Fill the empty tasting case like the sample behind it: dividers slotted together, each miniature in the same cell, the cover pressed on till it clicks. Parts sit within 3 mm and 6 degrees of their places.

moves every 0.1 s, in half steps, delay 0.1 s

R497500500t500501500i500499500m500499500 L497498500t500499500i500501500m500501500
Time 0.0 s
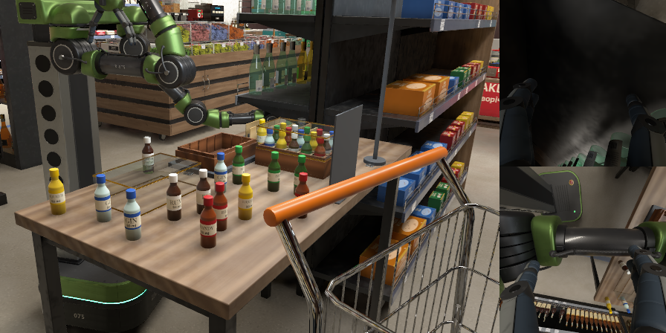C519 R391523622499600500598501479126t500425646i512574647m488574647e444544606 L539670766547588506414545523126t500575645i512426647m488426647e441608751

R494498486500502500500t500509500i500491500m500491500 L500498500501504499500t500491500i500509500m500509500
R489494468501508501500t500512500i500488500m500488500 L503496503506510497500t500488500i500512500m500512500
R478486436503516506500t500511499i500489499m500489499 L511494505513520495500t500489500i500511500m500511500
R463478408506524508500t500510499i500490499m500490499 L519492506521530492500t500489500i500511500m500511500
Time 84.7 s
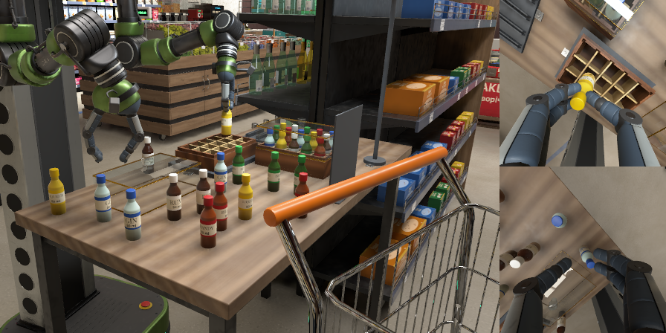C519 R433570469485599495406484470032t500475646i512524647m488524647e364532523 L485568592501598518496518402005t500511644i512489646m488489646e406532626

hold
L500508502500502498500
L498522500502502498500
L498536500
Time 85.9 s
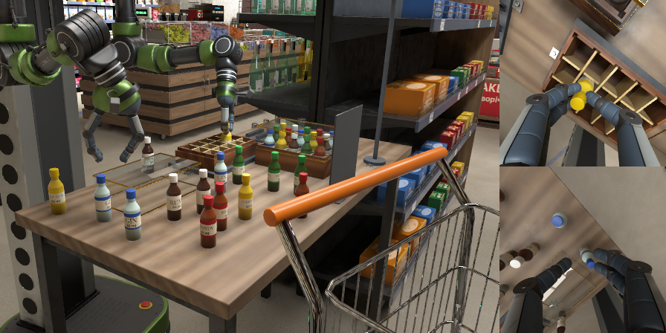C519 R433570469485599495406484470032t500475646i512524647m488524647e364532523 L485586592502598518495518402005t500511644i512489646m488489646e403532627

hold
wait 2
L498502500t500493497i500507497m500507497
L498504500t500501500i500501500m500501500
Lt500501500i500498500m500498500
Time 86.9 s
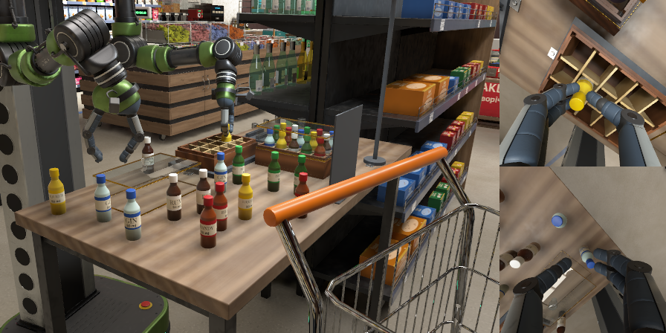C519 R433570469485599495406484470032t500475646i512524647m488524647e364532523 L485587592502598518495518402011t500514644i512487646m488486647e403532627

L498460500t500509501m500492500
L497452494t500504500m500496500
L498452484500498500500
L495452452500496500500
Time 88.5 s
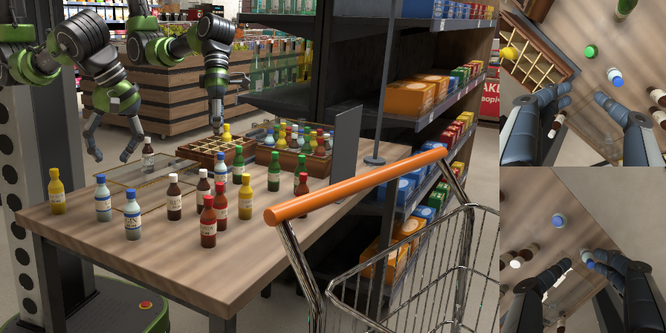C519 R433570469485599495406484470032t500475646i512524647m488524647e364532524 L481569534499598519510519402032t500525645i512476646m488476647e424527604

L490506374498490498500
L488510374498492498500
L488514376498492498500
L489524382498492500500
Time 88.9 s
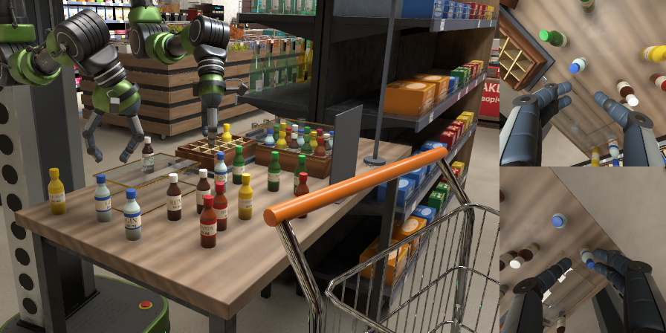C519 R433570469485599495406484470032t500475646i512524647m488524647e363532524 L480570511498598519516519403032t500525645i512476646m488476647e430520589

L491534392498492500500
L493538422498492498500
L495538454
L497526482
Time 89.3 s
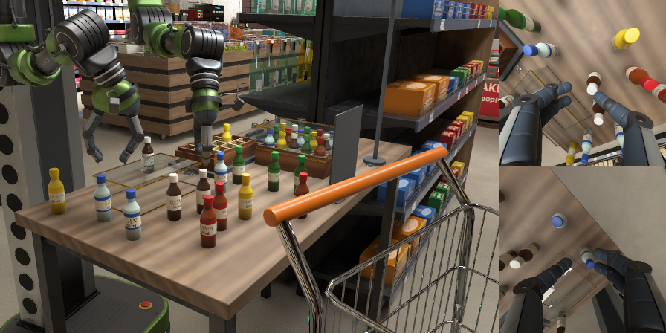C519 R433570468485599495406484470032t500475646i512524647m488524647e363532524 L478576491496598519520519404032t500525645i512476646m488476647e434509573

L499512496
hold
L499498504498500500500
hold
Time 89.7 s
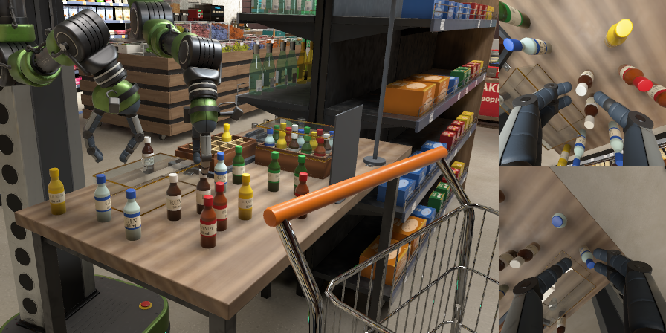C519 R433570469485599495406484470032t500475646i512524647m488524647e363532524 L478579488497598518522518404032t500525645i512476646m488476647e435507570

hold
L501522504t500497500i500503500m500504500
L501544506498502502500t500496500i500504500m500505500
L499548506t500496500i500504500m500505500
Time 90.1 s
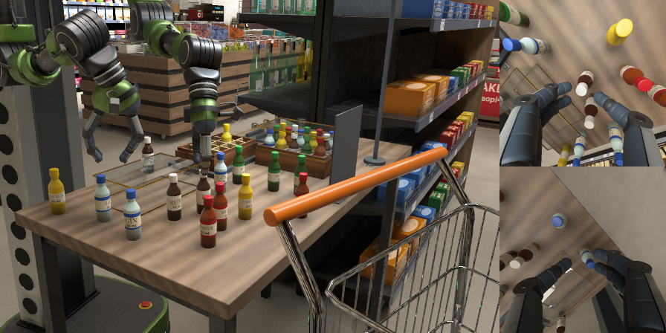C519 R433570468485599495406484470032t500475646i512524647m488524647e363532524 L478580488497598517522518404031t500525645i512476646m488477647e435507570

L499536504t500496500i500504500m500505500
L499520504t500496500i500504500m500505500
Lt500496500i500504500m500505500
L498500502t500496500i500504500m500505500
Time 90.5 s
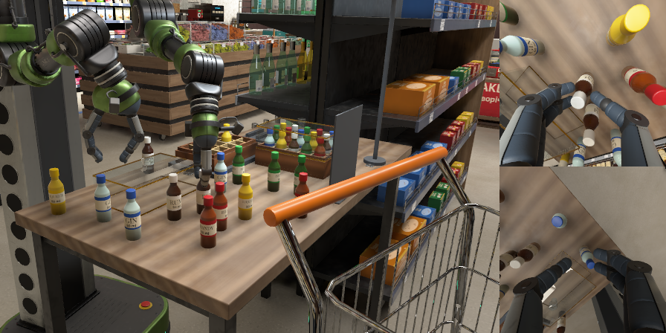C519 R433570469485599495406484470032t500475646i512524647m488524647e363532524 L478588489496598517520518404020t500519645i512481646m488483647e436505569

Lt500496500i500504500m500505500
Lt500496500i500504500m500505500
L498494502t500496501i500504501
L499478504t500501500i500504500m500501499
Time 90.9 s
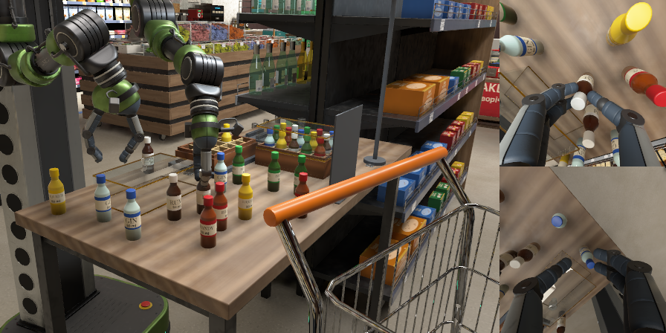C519 R433570469485599495406484470032t500475646i512524647m488524647e363532524 L478588489496598517521517404011t500515645i512486646m488488647e436505569

L499454506t500497498i500502499m500504498
L500420514t500490495i500506497m500509496
L502394528t500486494i500508496m500511496
L505384552t500486494i500509496m500511496
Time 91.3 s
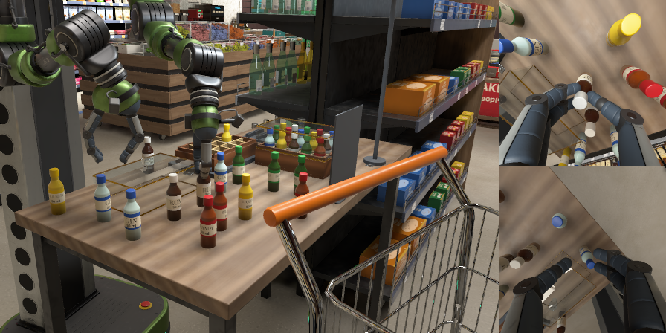C519 R433570468485599495406484470032t500475646i512524647m488524647e363532524 L478581489496599517520517404007t500513644i512489646m488490646e435508572

L509390576t500485493i500511495m500513494
L510408600t500484492i500512494m500514493
L512426615i500513494m500515493
L514446627
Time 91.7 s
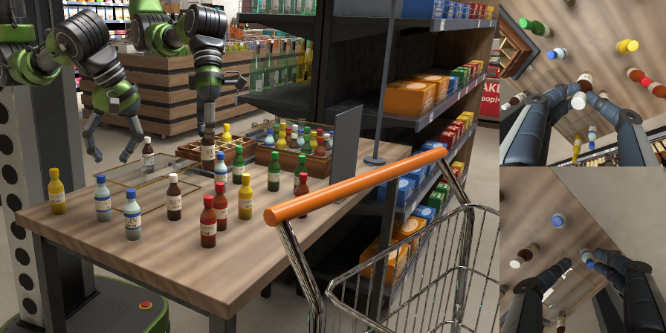C519 R433570469485599495406484470032t500475646i512524647m488524647e363532524 L480562500496599516521516404004t500511644i512489646m488490646e432516581

L515462633
L515476637
L516486639
L516494639
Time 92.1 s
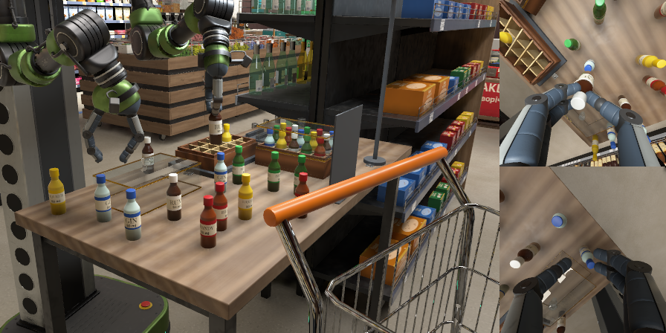C519 R433570469485599495406484470032t500475646i512524647m488524647e363532524 L482554523496599516521516404004t500511644i512489646m488490646e429523595

L516498639
L516500639
L514500639
L514500639
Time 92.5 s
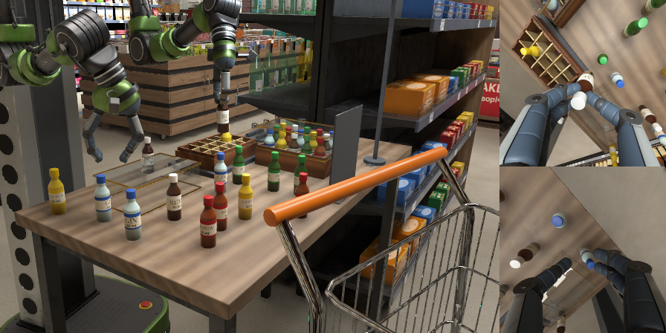C519 R433570469485599495406484470032t500475646i512524647m488524647e364532524 L486554551496599516521517404004t500511644i512489646m488490646e422529612

L514498639
L515498637
L515500637
L514500637
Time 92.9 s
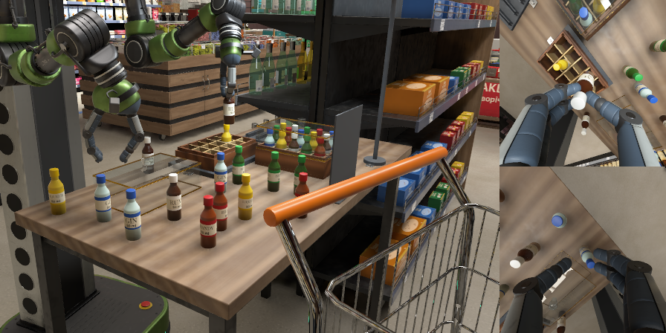C519 R433570469485599495406484470032t500475646i512524647m488524647e364532524 L488554572496599516521517404004t500511643i512489646m488490646e418531619

L513506634
L510534610
L507564580
L503576546
